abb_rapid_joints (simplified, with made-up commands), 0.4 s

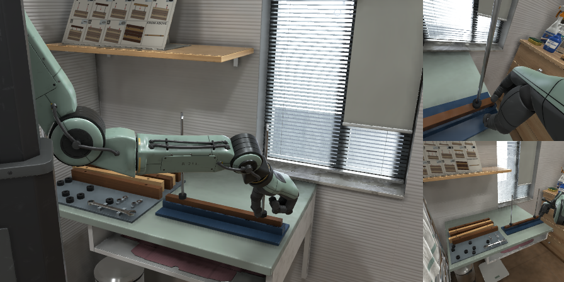R joints 97 20 66 27 -53 -11, 116 -631 829, 35 0 -94, 1 -100 0, 18, tips 20 30 148, 20 81 149, 8 52 89, -14 48 79. Torso joints 751. Base. Camera -745 -152 1342, 89 -33 -31, -34 -94 1
MoveAbsJ [97.1,20.1,66.1,27.1,-52.5,-11.0], v10, fine, tool0;
g_MoveTo 17.7;
Set_thumb [19.6,29.8,148.3];
Set_index [20.5,80.8,149.4];
Set_middle [7.9,52.4,88.8];
Set_ring [-13.5,48.3,79.4];
Set_torso [751.1];
Set_base [0.0,0.0,0.0];

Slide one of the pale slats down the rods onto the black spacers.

MoveAbsJ [96.4,9.1,86.1,26.0,-62.2,-14.8], v300, fine, tool0;
g_MoveTo 14.0;
Set_thumb [19.6,31.5,148.3];
Set_index [20.4,80.5,150.1];
Set_middle [7.9,52.2,90.0];
Set_ring [-13.6,48.3,80.4];
